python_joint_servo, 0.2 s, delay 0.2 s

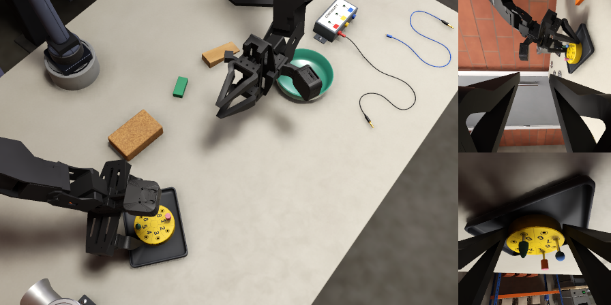R joints 52 16 116 -12 20 24, 353 -114 24, 35 33 -87, -64 77 4, 65. L joints 36 14 133 130 65 -67, 334 96 146, 18 -98 -4, 3 4 -100, 34. Camera 600 -196 807, -28 33 -90, 70 71 4
right.servo_j([0.915, 0.276, 2.018, -0.217, 0.355, 0.419])
right.gripper.move(0.065)
left.servo_j([0.629, 0.243, 2.318, 2.272, 1.127, -1.173])
left.gripper.move(0.034)

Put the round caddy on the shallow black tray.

right.servo_j([0.916, 0.276, 2.020, -0.224, 0.349, 0.426])
right.gripper.move(0.066)
